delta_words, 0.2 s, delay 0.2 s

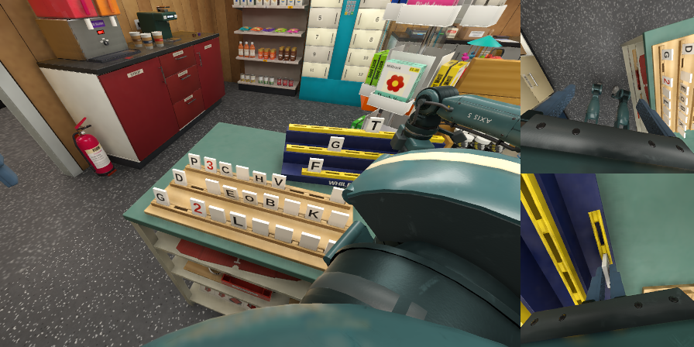R 405 393 463, 0 100 0, -18 0 -98, 10. L -363 171 150, 0 100 0, 73 0 68, 110. Base. Head -43 41. Camera 478, 0 66 75, 100 0 0

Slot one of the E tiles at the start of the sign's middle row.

R left 1 up 24 near 1 tipaway 0 open 12 L right 0 B500500500
